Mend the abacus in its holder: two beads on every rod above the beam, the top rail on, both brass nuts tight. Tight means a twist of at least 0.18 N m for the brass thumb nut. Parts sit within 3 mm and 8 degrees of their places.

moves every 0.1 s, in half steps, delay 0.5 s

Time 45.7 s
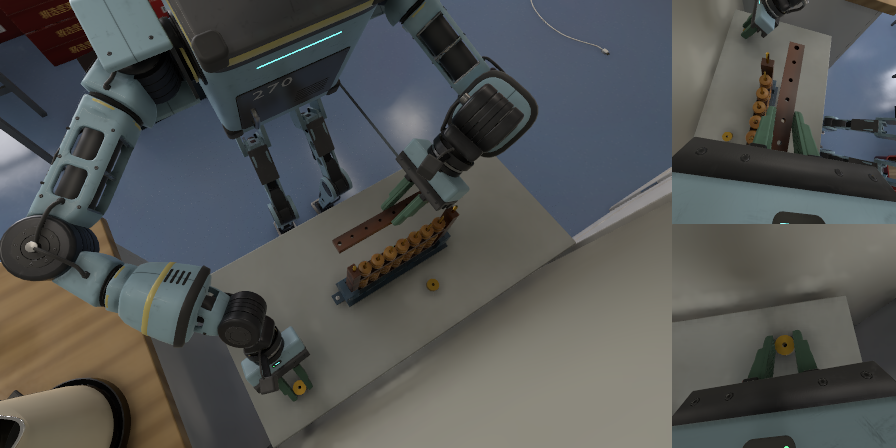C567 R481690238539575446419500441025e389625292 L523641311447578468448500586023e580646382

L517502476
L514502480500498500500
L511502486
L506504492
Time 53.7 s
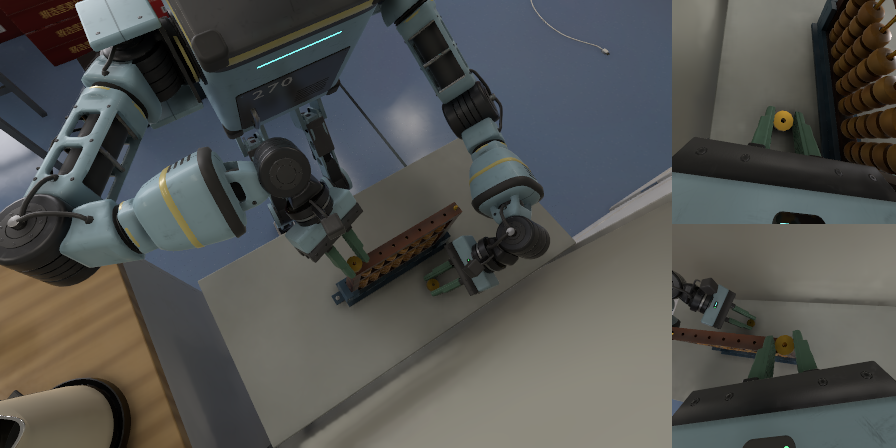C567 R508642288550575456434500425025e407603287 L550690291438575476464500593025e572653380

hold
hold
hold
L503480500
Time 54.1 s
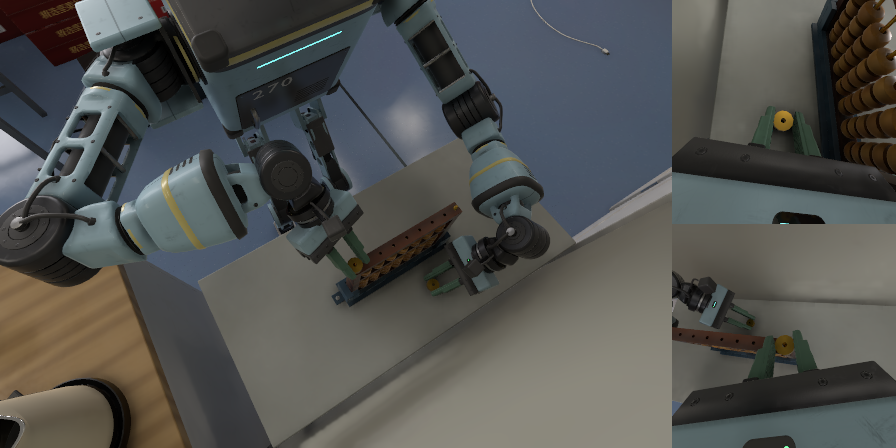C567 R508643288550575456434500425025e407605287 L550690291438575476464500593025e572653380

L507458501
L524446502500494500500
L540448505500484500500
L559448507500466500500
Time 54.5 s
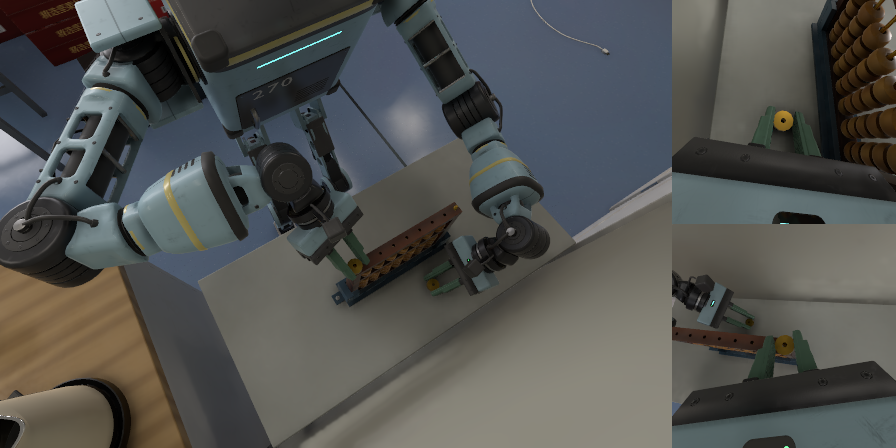C567 R508644288550575456434500425025e407605287 L550690291438575476464500593025e572653380

L566448510500452500500e539510550
L556444517500446500500
L539438525500444500500
L524434527499446502500
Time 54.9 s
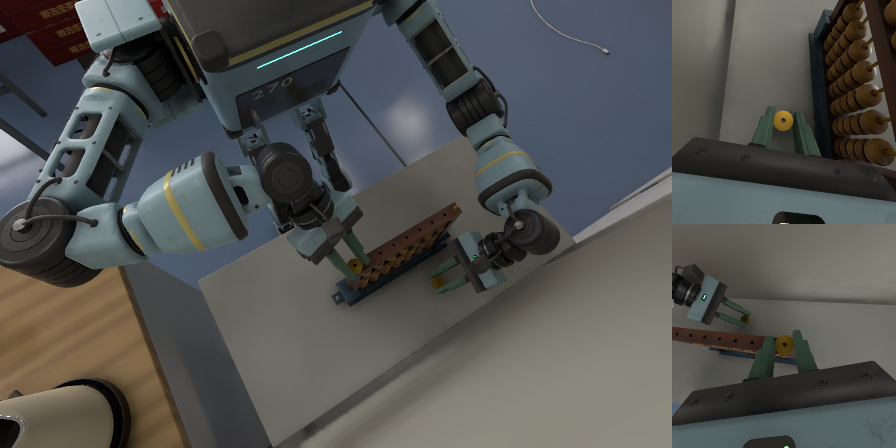C567 R508644288550575456434500425025e407605287 L552683291439575475463500593025e575651381

L513436529499446502500
L502434533500444500500
L496430536500444500500e513498521
L490428538500444503500
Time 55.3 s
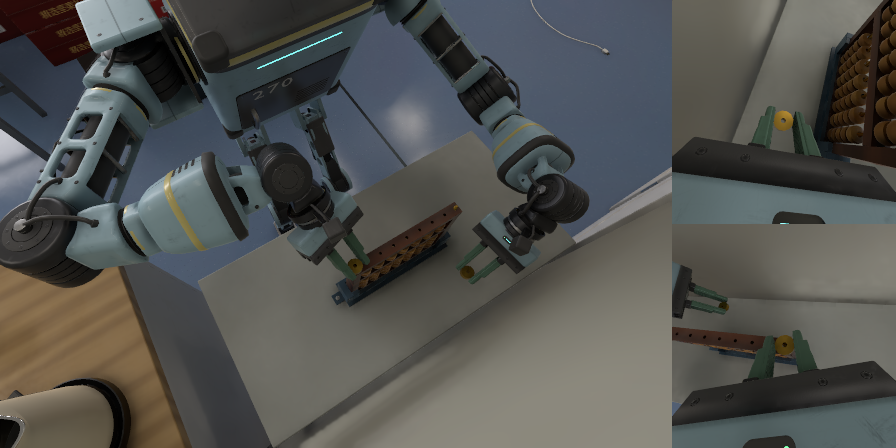C567 R508644288550575456434500425025e407605287 L566670294452575455431500573025e585652394

L485432540500444503500
L484440541502446501500
L481452542502446501500
L476464542500452500500e503472477
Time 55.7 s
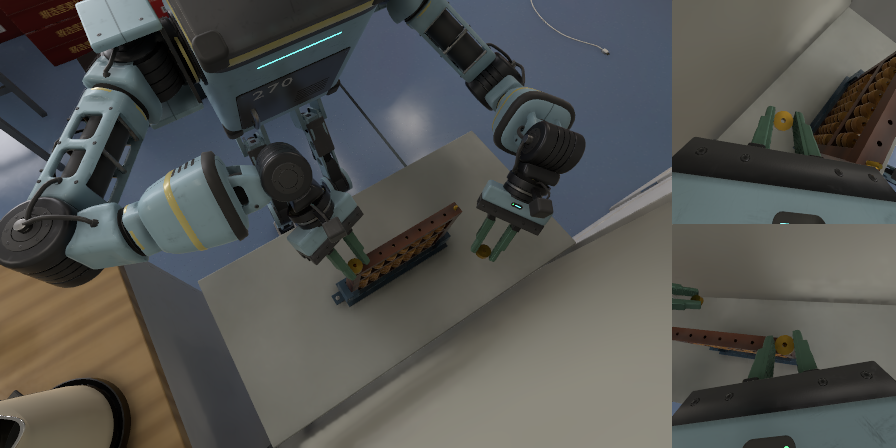C567 R508644288550575456434500425025e407605287 L569657300472575440410501543025e589652401

L469476544501462498500e513458485
L460496545503478500500e520458498
L457514540502492501500e520468511
L466520529e515482513
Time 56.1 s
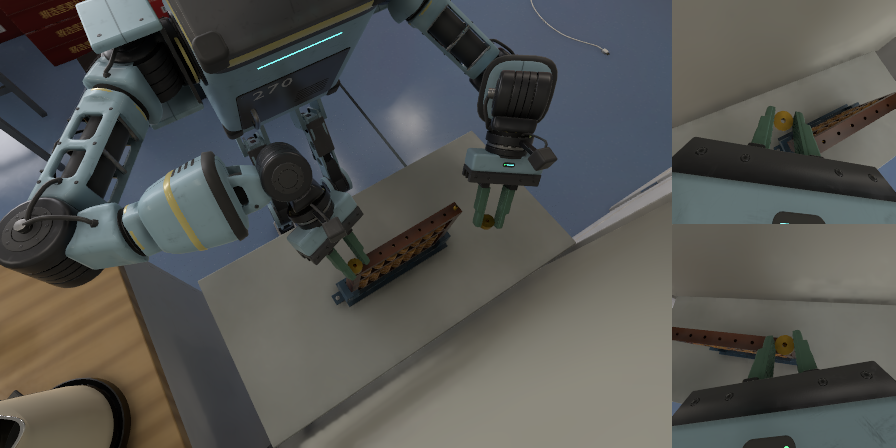C567 R508644288550575456434500425025e407605286 L565641310501575433400500498025e590649399

R500500500 L478518518e508490509
L487514510e508492506
L493508505e506490505
Le503494503
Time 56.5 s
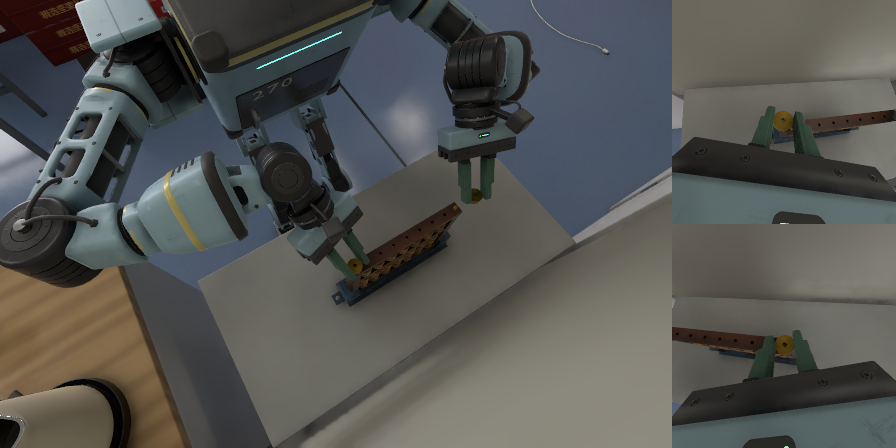C567 R508644288550575456434500425025e407605287 L558638320517575436403500475025e594641399

hold
hold
hold
hold
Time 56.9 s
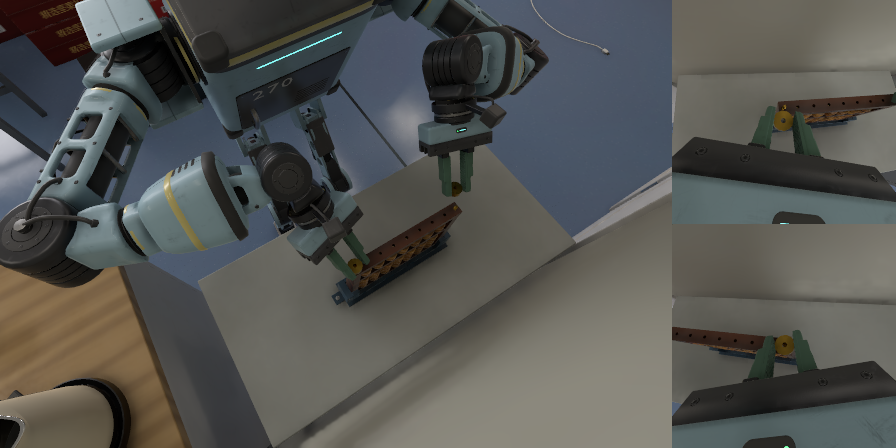C567 R508644288550575456434500425025e407605286 L554641323517575436403500474025e596639401

L502500491
L504500483
L505500478
L505502478
L505502481
L504502485
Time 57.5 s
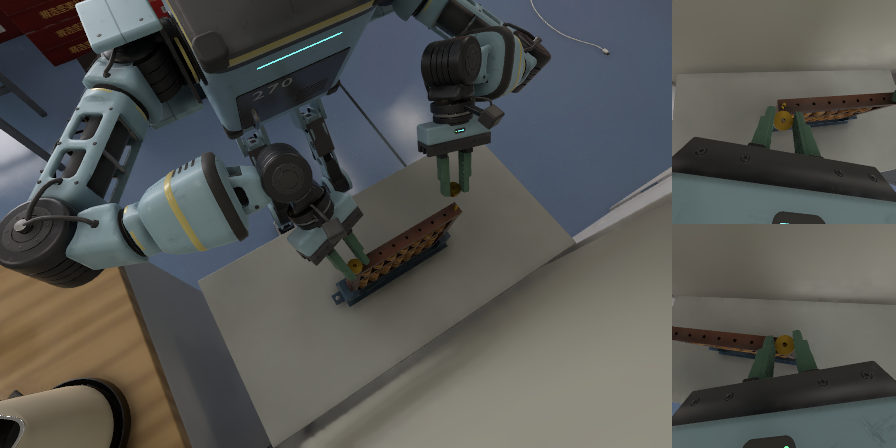C567 R508644288550575456434500425025e407605286 L553641323517575436403500475025e596639400

L503502490
L502504494
L501504496
L501504498
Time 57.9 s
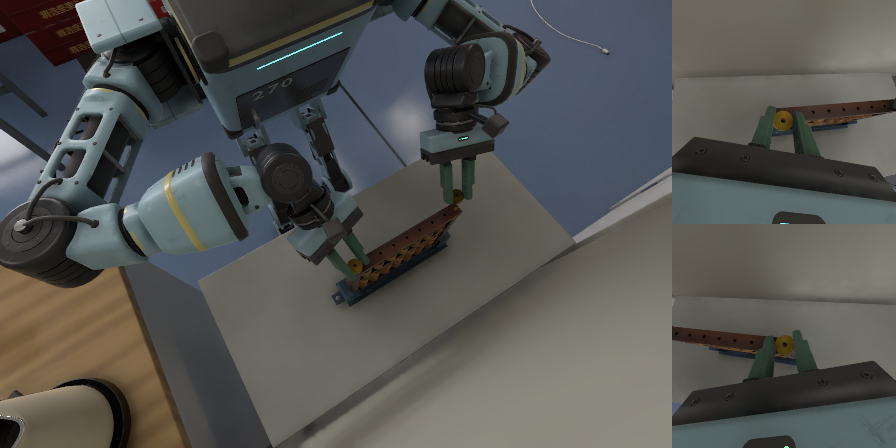C567 R508644288550575456434500425025e407605286 L554642319517575436403500475025e595639399

L500506500
L499508502
L499508502
L500508500
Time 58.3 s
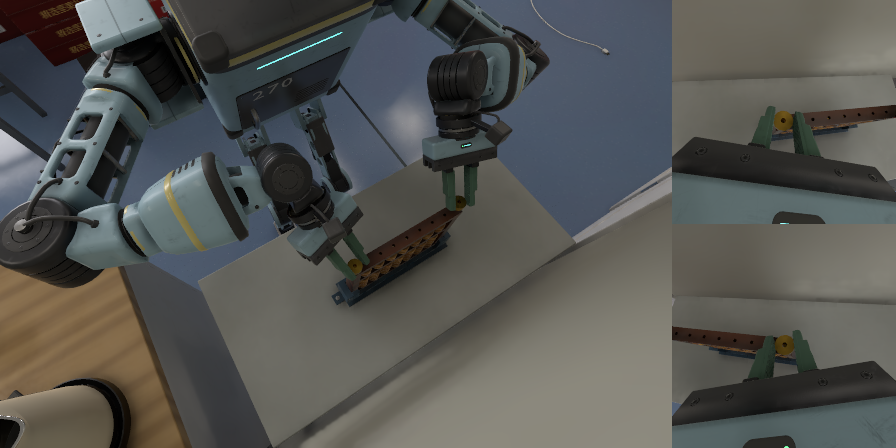C567 R508644288550575456434500425025e407605286 L555642316517575436403500475025e594639398

hold
hold
hold
R500500500 L500502500
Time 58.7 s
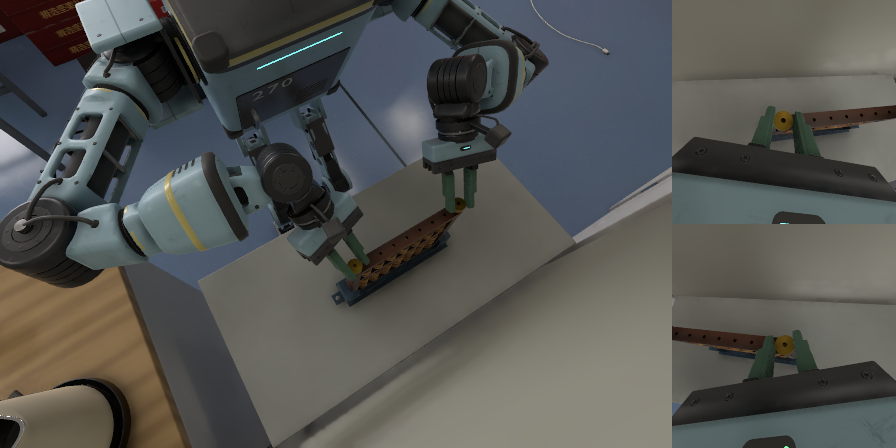C567 R508644288550575456434500425025e407605286 L555644316517575436403500475025e594640399

R500502500500500500513 L500504500500500500513
hold
hold
hold
R500502500503496503500 L500500500503498500500
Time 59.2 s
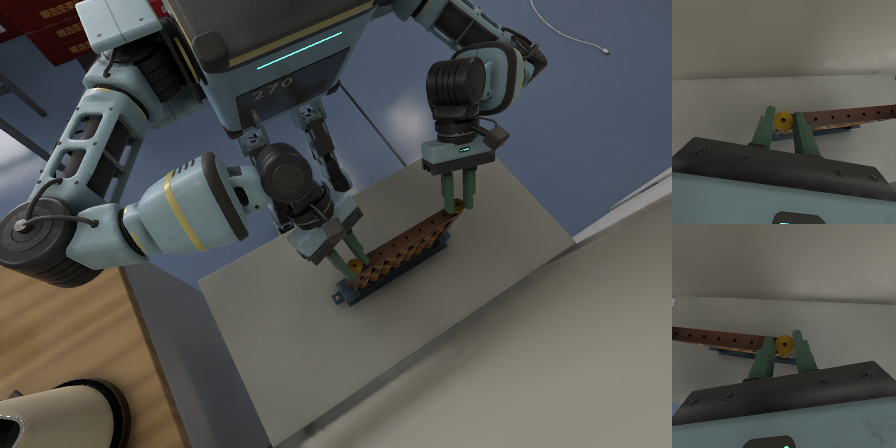C567 R508644288550575456434500425025e407605286 L555645316517575436403500475025e594640399

R499502502511482515500 L500502500516484506500e494474469
R499502502520466526500 L502502501531466513500e492440447
R499502504522450539500 L500502503543450520500e493414440
R498502506523438547500 L501504506547438525500e489402441
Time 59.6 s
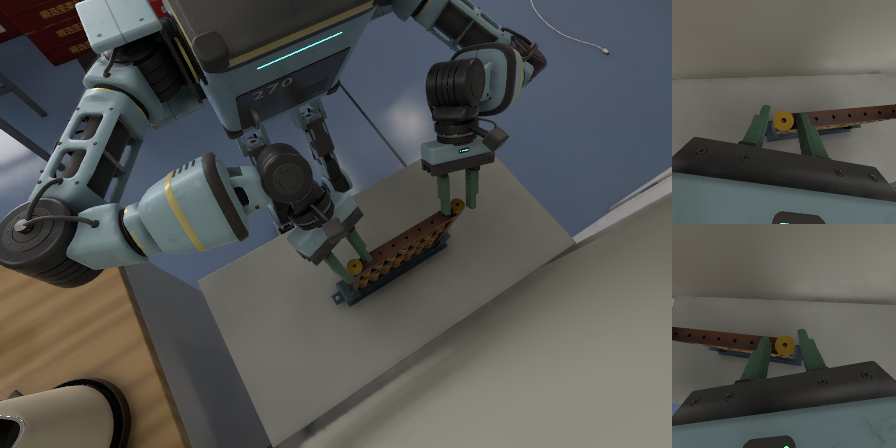C567 R508644288550575456434500425038e407605286 L555645316517575436403500475038e594640399

R498502506517428552500 L502504507543428533500e487408453
R496504505511420553500 L501504508538420539500e490418471
R495504503502410548500 L496502507529410540500e496424489
R496500502494398539500 L496500505518400535500e503430505
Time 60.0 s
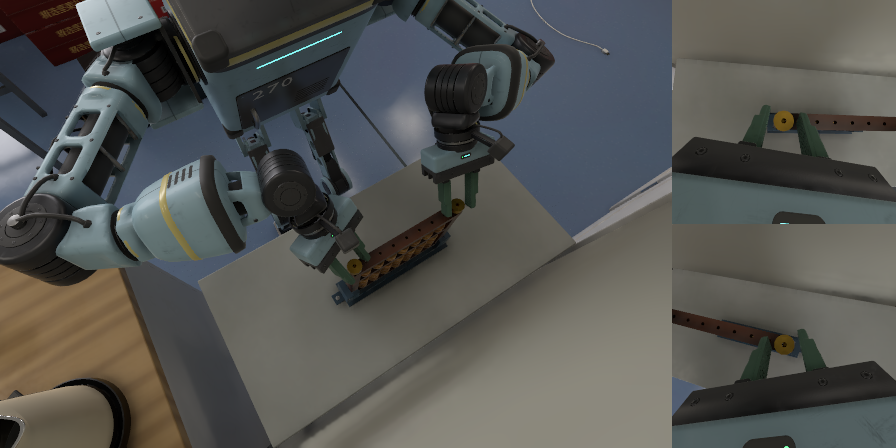C567 R508645288542587477453499411038e409602287 L555646317522588457412499453038e593629390

R497500500493394525500 L497500503507394524500e505458509
R497500500495390509500 L499498502501390511500
R498502499499388502500 L497500500500400503500
R498502499500388500500 L498500499498416499500
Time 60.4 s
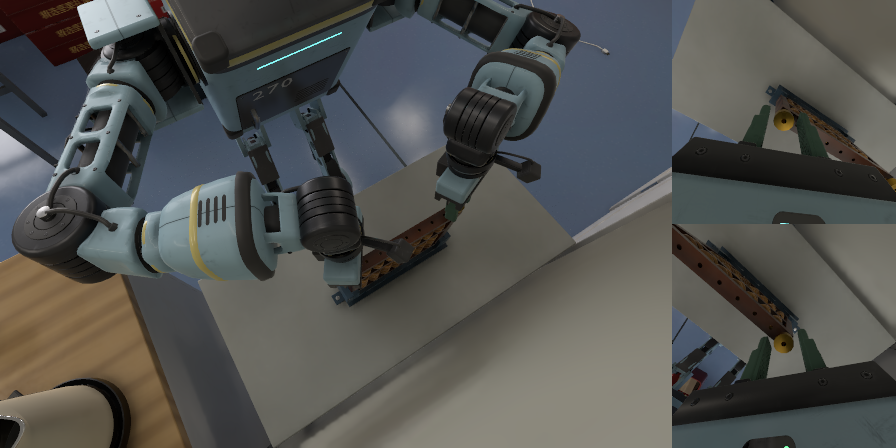C567 R507646289511599501512500401038e424598287 L555646318510599495454500411038e591611383

R500500500500388500500 L500500500498446499500
R500500500500388500500 L502500501500476500500
R502500501500388500500
R500500500501390498500e498504499
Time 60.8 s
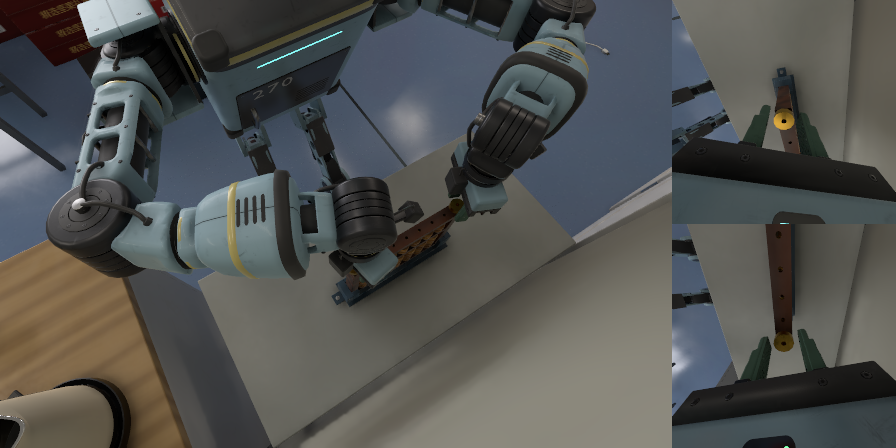C567 R507646289500600500574500433038e429597288 L555646318500600500523500403038e592605384

R500500500500388500500
R500500500500388500500
R500500500500398500500
R501500498500414500500
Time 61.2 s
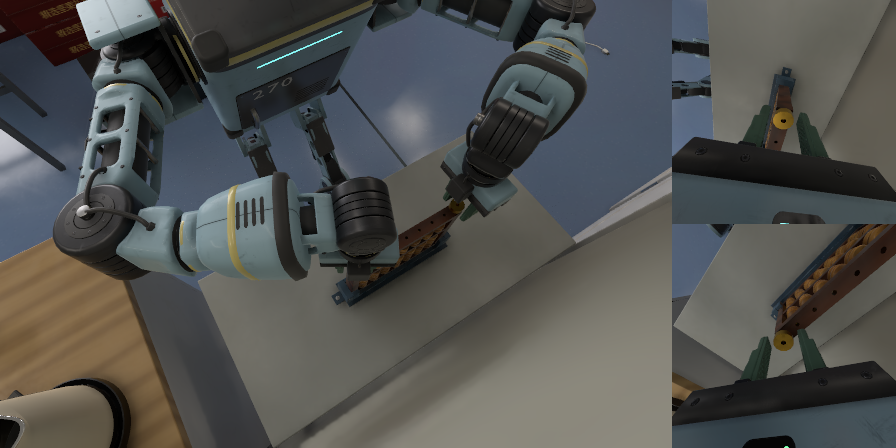C567 R507646289500600500598500520038e430600288 L555646318500600500554500416038e592605384

R500500500500444500500
R500500500500476500500
hold
hold
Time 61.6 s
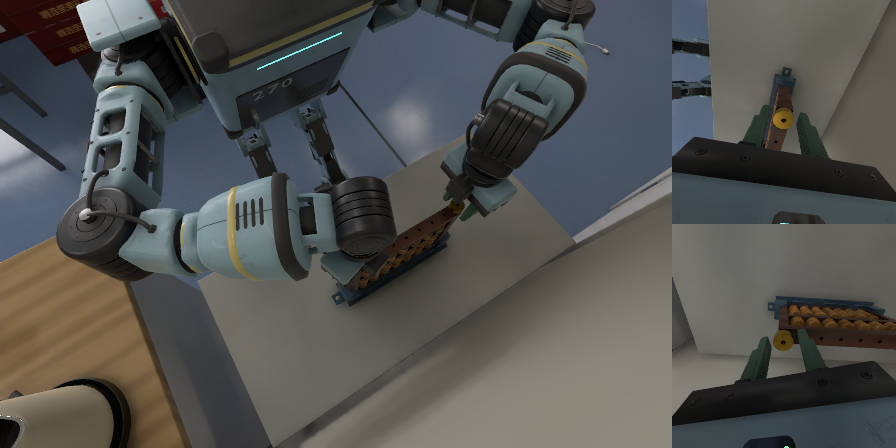C567 R507646289500600500560500580038e430601288 L555646318500600500553500415038e592606384

hold
L498498499
R499500502501500498462 L498496499499500502462
Re497492500 L498496499
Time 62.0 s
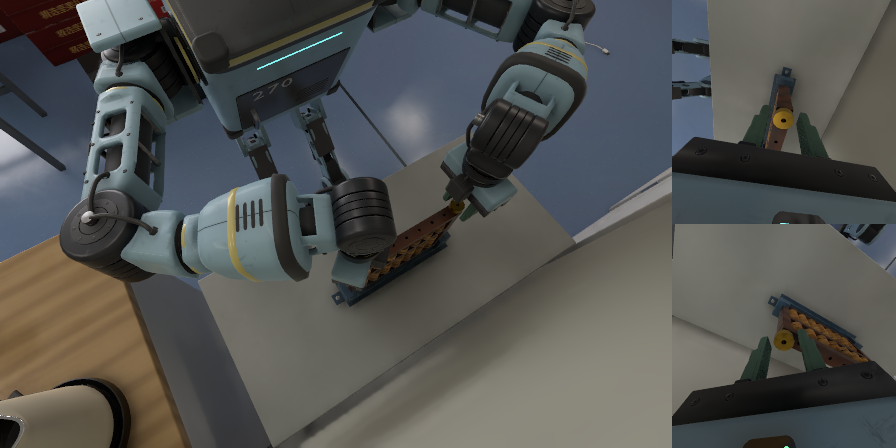C567 R507646289500600500529500596038e430602288 L555646318500600500553500415038e592606384

L500498500500500500500
hold
R498498499500508500500 L497500500500508500500
R498498499500546500500 L498500499500548500500
R500498500500588500500 L500500500500590500500
R500498500500608500500 L500500500500608500500
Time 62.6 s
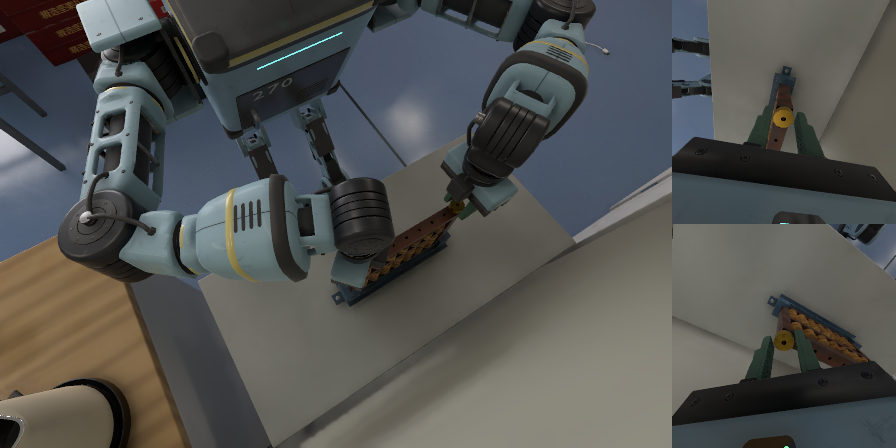C567 R507646289500600500529500596026e429601288 L555646318500600500553500415026e592605384

R500498500500612500500 L500500500500612500500
R500500500500614500500 L500500500500614500500e500496500
R500498500500614500500 L499500502501614498500
R500500500500614500500e499486502 L499500502501612498500
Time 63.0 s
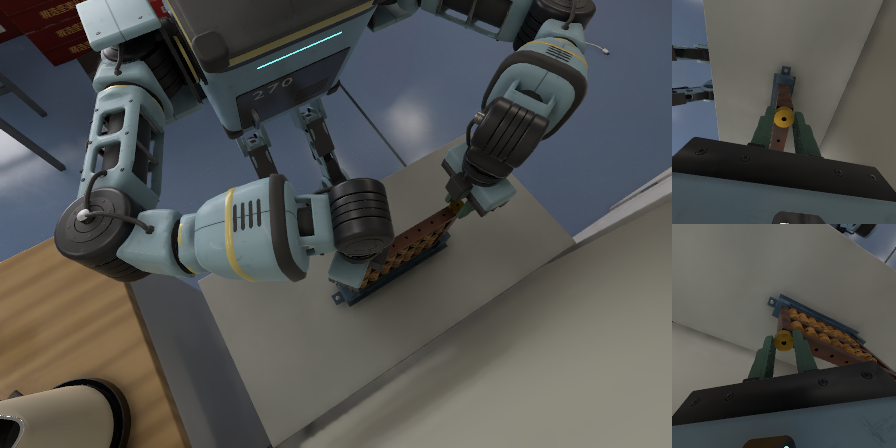C567 R506646289501600500551500586025e429601288 L554646318499600500531500405026e592606384

R500500500502612501500 L500500500500612500500
R502500501502612501500 L500500500500614500500
R502500501500612500500 L500500500501612498500
R500500500500612500500 L500500500501612498500
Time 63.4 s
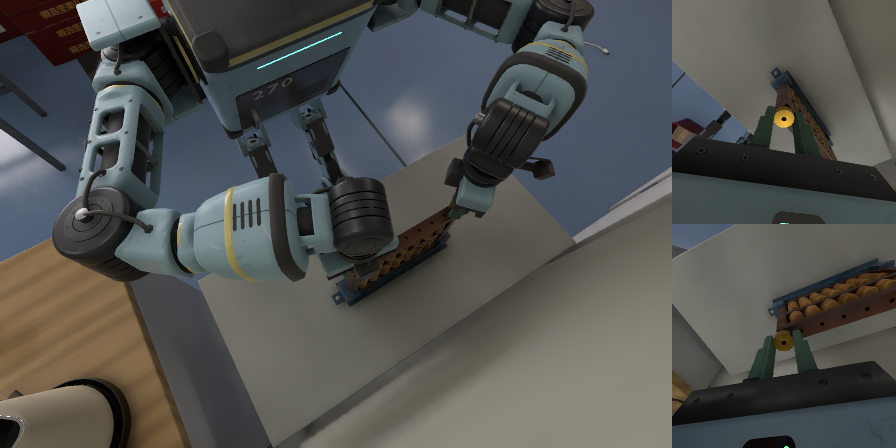C567 R506646289501600500595500530025e429601288 L554646318499600500460500409026e591606384

R500500500500612500500 L500500500500612500500
R500500500500614500500e499488502 L500500500500614500500
R500500500500614500500 L500500500500614500500
R500500500500612500500 L500500500500614500500
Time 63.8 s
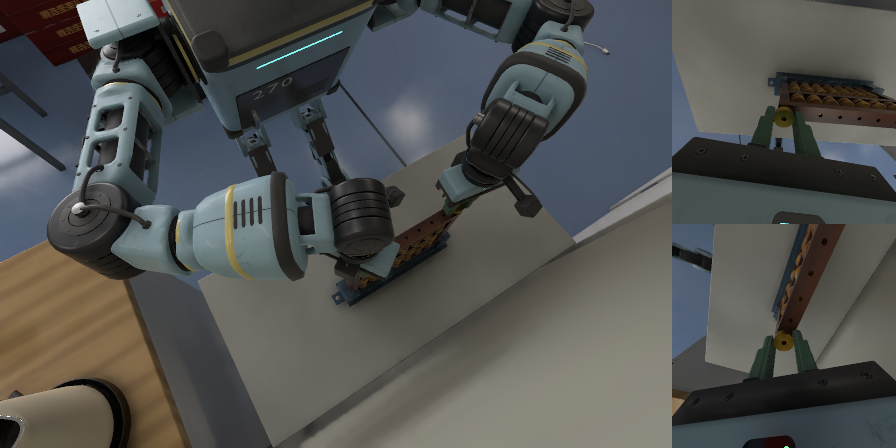C567 R506646289500600500580500440025e429598288 L554646318500600500402500480026e591607384

R500500500500612500500 L500500500501612498500
R500500500500612500500e500486503 L500500500501612498500
R500500500500614500500 L500500500500614500500
R500500500500612500500 L500500500502612501500
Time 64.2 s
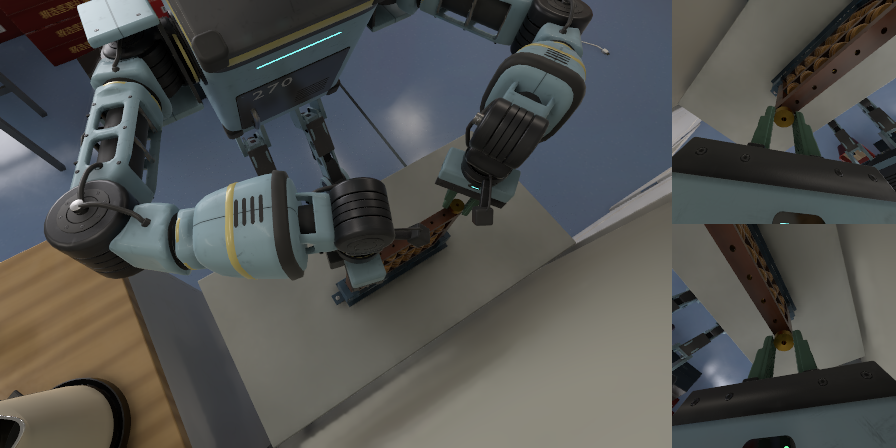C567 R506646289500600500508500400025e429596288 L554646318500600500420500560026e591608384

R500500500500612500500 L500500500503612500500
R500500500500612500500 L500500500500614500500
R500500500500614500500e500484503 L500500500500614500500e502490501
R500500500500612500500 L500500500501612498500e502474504
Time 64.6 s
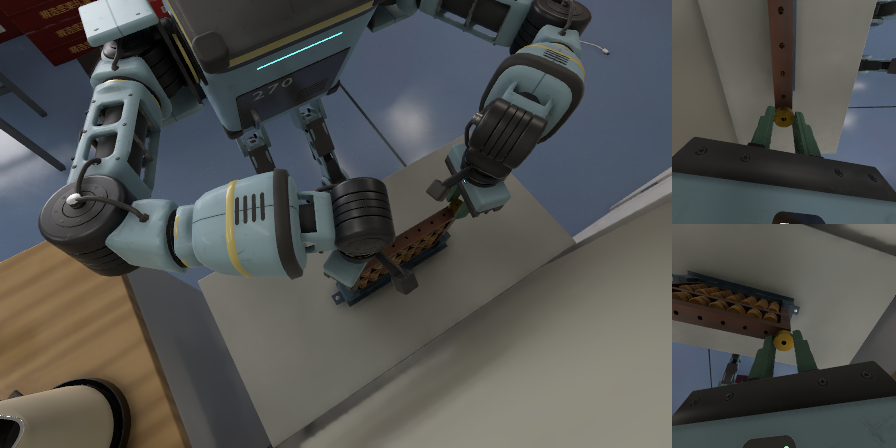C567 R506646289500600500431500428025e429594289 L554646318500600500492500600026e591608384

R500500500500612500500 L500500500501612498500
R500500500500612500500 L500500500501612498500
R500500500500606500500 L500500500501606498500
R500500500500566500500 L500500500501566498500
